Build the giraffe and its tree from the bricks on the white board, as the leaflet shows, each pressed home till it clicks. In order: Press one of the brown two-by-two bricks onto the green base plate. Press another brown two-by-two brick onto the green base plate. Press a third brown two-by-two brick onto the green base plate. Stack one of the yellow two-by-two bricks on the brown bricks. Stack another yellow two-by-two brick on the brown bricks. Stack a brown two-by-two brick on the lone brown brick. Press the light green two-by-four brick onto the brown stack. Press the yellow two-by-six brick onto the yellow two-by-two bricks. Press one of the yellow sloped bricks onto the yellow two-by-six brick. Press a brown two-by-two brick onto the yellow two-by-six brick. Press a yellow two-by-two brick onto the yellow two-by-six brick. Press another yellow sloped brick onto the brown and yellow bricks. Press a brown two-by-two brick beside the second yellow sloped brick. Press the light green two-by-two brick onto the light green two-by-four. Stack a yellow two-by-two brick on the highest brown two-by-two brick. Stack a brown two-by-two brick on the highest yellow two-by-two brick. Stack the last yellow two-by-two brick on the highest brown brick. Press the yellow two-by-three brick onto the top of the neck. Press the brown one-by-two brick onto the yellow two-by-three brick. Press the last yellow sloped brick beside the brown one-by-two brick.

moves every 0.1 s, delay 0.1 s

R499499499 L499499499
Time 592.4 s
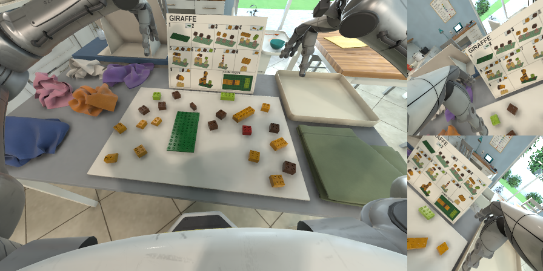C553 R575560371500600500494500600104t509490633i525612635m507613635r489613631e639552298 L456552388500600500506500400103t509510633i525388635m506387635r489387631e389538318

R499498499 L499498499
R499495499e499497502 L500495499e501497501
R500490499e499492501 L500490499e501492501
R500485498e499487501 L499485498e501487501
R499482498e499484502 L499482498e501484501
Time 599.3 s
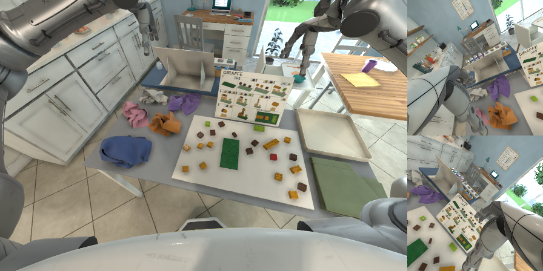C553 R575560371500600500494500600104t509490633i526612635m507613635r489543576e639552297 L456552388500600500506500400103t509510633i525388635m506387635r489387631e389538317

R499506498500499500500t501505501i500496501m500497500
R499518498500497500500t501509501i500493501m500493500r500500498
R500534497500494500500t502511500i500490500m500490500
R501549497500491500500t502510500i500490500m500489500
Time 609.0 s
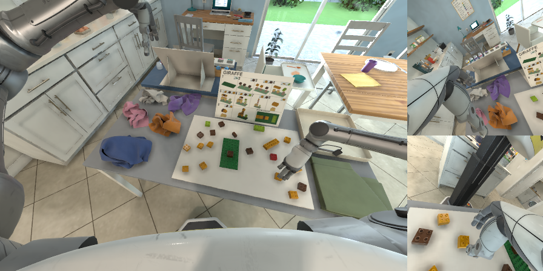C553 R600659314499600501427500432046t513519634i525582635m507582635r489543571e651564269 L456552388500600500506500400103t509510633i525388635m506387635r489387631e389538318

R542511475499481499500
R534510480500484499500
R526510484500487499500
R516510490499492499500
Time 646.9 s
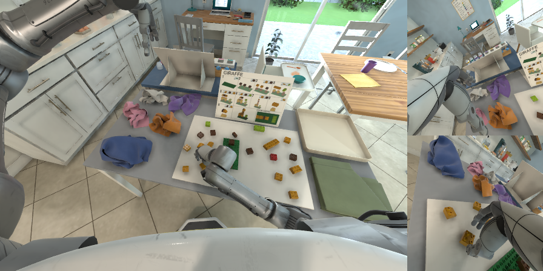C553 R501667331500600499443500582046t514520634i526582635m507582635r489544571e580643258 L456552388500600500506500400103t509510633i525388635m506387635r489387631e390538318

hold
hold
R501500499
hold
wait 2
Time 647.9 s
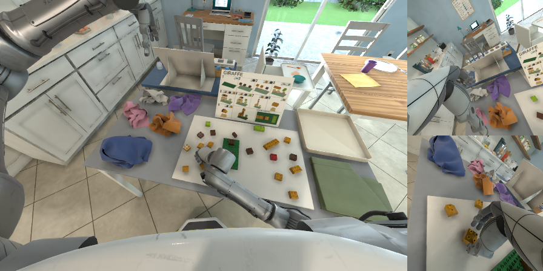C553 R501671331500600500444500583039t514523634i526578635m506578635r489544571e580643257 L456552388500600500506500400103t509510633i525388635m506387635r489387631e389538318

Rt500503500i500499500m500499500
Rt501513497i499495499m500495498r500500498
Rt502524492i498490497m500490496r500500497
Rt503530489i498485495m500486494r500500497
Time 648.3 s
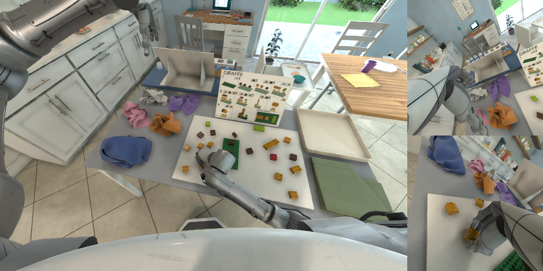C553 R501673331500600500444500583029t515528634i526573635m507574635r489544571e581643256 L456552388500600500506500400103t509510633i525388635m506387635r489387631e389538318

R500499499t502528490r500500497
R500497499t502528490i498484495m499485494r500500497
R501490499500499500500t502528490m499485495r500500497
R505483501500497500500t502529490r500500497
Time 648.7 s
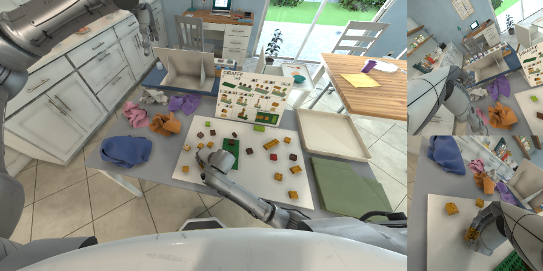C553 R501672331500600500444500583026t515530633i526572635m507573634r489544566e581643256 L456552388500600500506500400103t509510633i525388635m506387635r489387631e389538318

R517480506500491500500t502529489r500501497
R529480512500483500500t502529489i498485496r500501497
R543481519500475500500t502529489r500501497
R552482523500470500500t502529489
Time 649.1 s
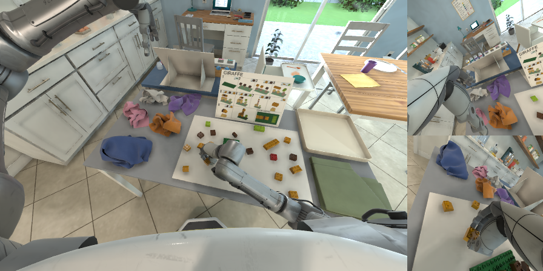C553 R509664335500600500429500571026t515530633i525572635m507572635r489545563e590639263 L456552389500600500506500400103t509510633i525388635m506387635r489387631e390538318

R555486523499468501500t502529489r500501498
R552492522499470501500t502529489e557447532
R544499519500475501500t502529489r500501499e538457524
R533504514500481501500t502529489
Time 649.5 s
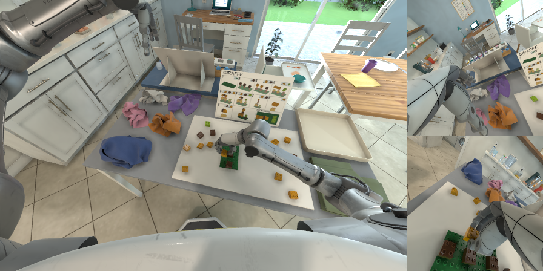C553 R528661343501600501407500538026t515531633i525572635m507572635r489546560e617619277 L456552388500600500506500400103t509510633i525388635m506387635r489387631e389538317

R520508508499489500500t502529489
R509510504499495500500t502529489
R502508502t502529489
Rt502529489
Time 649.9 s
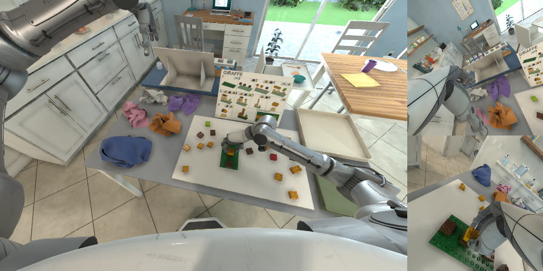C553 R538664347500600500402500519026t515531633i525572635m507572635r489546560e623611282 L456552388500600500506500400103t509510633i525388635m506387635r489387631e389538317

R499501499t502529489
Rt502529489
Rt502529489
Rt501529489
Rt501529489
Rt501529489
Rt501529489
R501499499t501529489
R502498498t501529489
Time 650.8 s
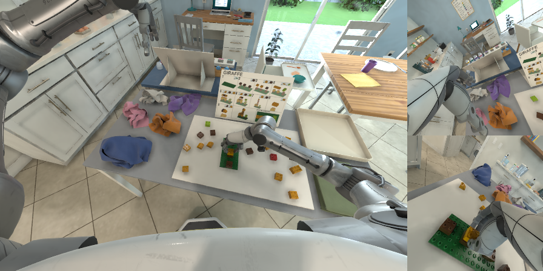C553 R538665348500600500402500519026t515531633i525572635m507572635r489546560e623611282 L456552388500600500506500400103t509510633i525388635m506387635r489387631e389538318

R501499498t501528489
R500500499t501528489
R499502500t501528489
R498503501t501528490
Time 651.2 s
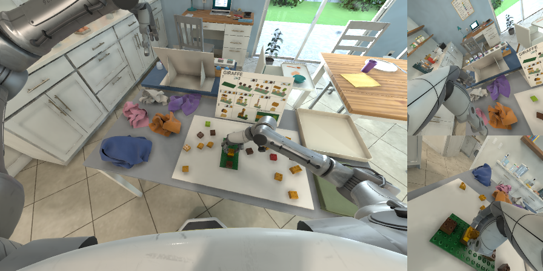C553 R538665347500600500402500519026t515531633i525572635m507572635r489546560e623611281 L456552388500600500506500400103t509510633i525388635m506387635r489387631e389538318

R499504500t501528490
R500505498t501529489
R501507498t501529489
R501509498t501529490
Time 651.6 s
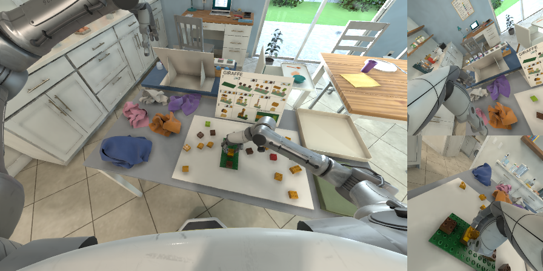C553 R538666348500600500402500519025t515530633i525572635m507572635r489546560e623611282 L456552388500600500506500400103t509510633i525388635m506387635r489387631e389538318

Rt501529490
Rt501529490
Rt501529490
Rt501529490i499485496
Rt500522493i499489497m499489496
R500505499t500508498i500496499m500496499
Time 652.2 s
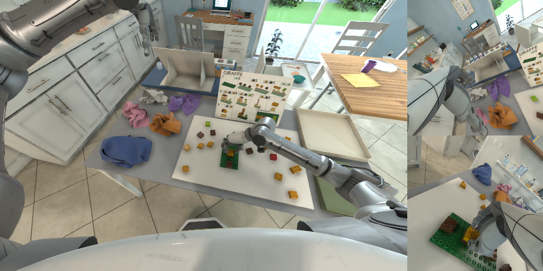C553 R538667348499600500402499519026t515530633i526572635m507572634r489546560e623612282 L456552389500600500506500400103t509510633i525388635m506387635r489387631e389538318

R500503499t500499500i499500500m500501500
R500501499i499501500
R500499499i499501500m500501500
R500497499t500499500i500501500m500501500
R500495499t500498500i500503500m500503500
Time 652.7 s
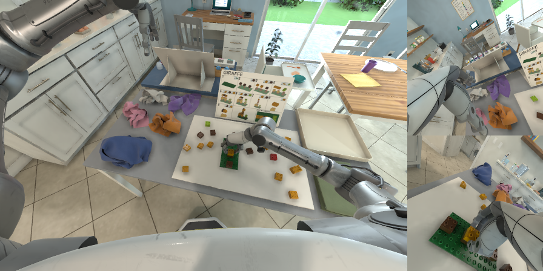C553 R538667348500600500402500519030t515528634i525574635m507574635r489546560e622612281 L456552388500600500506500400103t509510633i525388635m506387635r489387631e389538318

R501489498t499493500i500507500m500507500r500499503
R504482496t499492500i500508500m500508500r500498506
R513479491500501500500i500505500m500505500r500497507
R524479485500502500500r500498507
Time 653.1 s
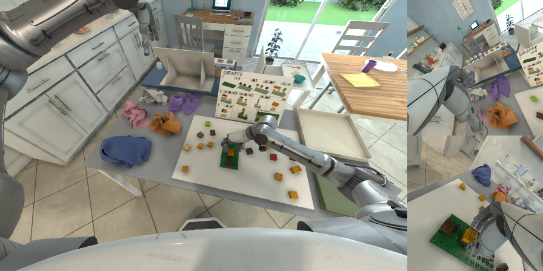C553 R539663347500600500402500519041t514522634i525580635m507580635r489545563e624610281 L456552388500600500506500400103t509510633i525388635m506387635r489387631e389538318

R537483478500504500500r500499505
R546488473500505500500
R553495469500506500500r500500502
R559502467499506500500e532469450
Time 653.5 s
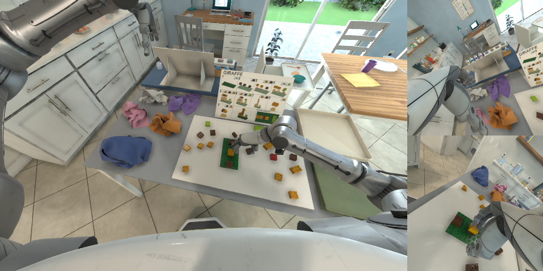C553 R553656339500600501403500524046t513519634i525582635m507582635r489543570e637601270 L456552388500600500506500400103t509510633i525388635m506387635r489387631e389538317

R559509466499506500500e527467451
R557513467499506500500
R551515471500506499500
R544515475500505499500
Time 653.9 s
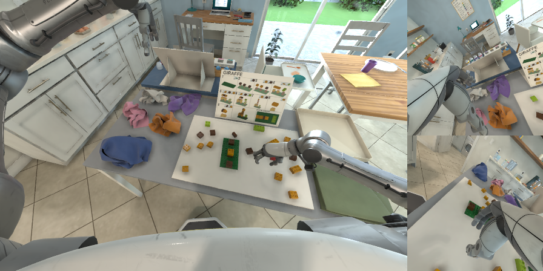C553 R578658326499600500406499533046t513519634i525582635m507582635r489543571e649586249 L456552388500600500506500400103t509510633i525388635m506387635r489387631e389538318

R534514480500504499500
R526512484
R517511490499501500500
R508511494499501500500
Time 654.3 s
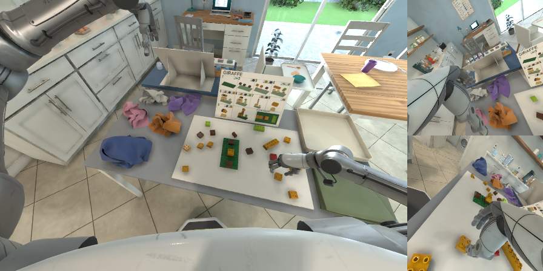C553 R592664318500600501408499539046t513519634i525582635m507582635r489543571e653576239 L456552389500600500506500400103t509510633i525388635m506387635r489387631e389538318

R502508497
hold
R499500500
hold
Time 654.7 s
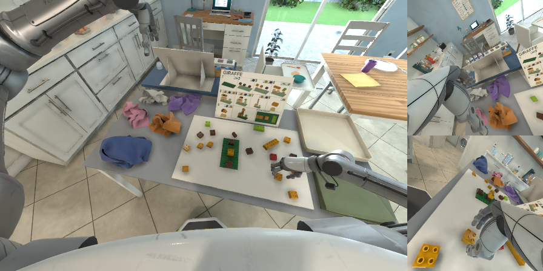C553 R596668316500600500408500539046t513519634i525582635m507582635r489543571e652577238 L456552389500600500506500400103t509510633i525388635m506387635r489387631e389538318

R499499499
hold
hold
R499505500t500501500i500499500m500499500
R498511501t501505500i500495500m500496500
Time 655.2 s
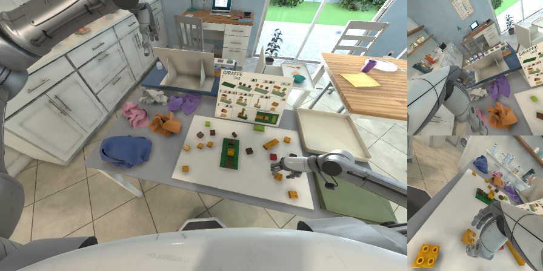C553 R596668316500600500408500539046t513519634i525582635m507582635r489543571e652577238 L456552389500600500506500400103t509510633i525388635m506387635r489387631e389538318

R498511500t501508500i500492500m500492500
R499508499t502510500i500490500m500490500
Rt501509500i500494500m500491500
Rt500505499m500498499r500501499
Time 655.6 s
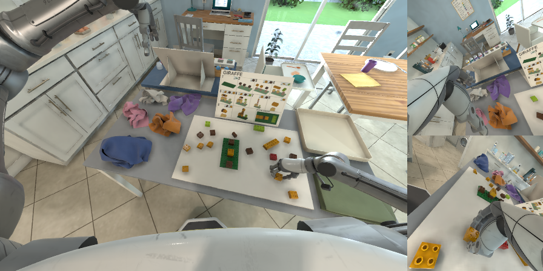C553 R596673316500600500408500539030t515527634i525573635m507573635r489543571e651581238 L456552389500600500506500400103t509510633i525388635m506387635r489387631e389538318

Rt501516496i499493498m499494498r500501497
Rt502528491i499487496m499489495r500500497
Rt502528490i498486495m499487495r500500497
R499496499t503529489i498483495m500485494r500500497
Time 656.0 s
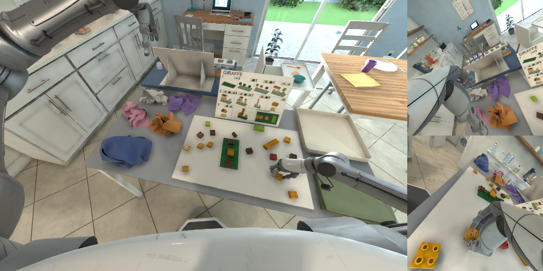C553 R596673316500600500408500539026t515530633i525572635m507573635r489544568e651582238 L456552389500600500506500400103t509510633i525388635m506387635r489387631e389538318

R497489499t502529489m500484494r500500497
R493482501500499500500t502528490r500500497
R480480504500498500500t502529490r500501497
R464481508500496500500t502529489r500501497
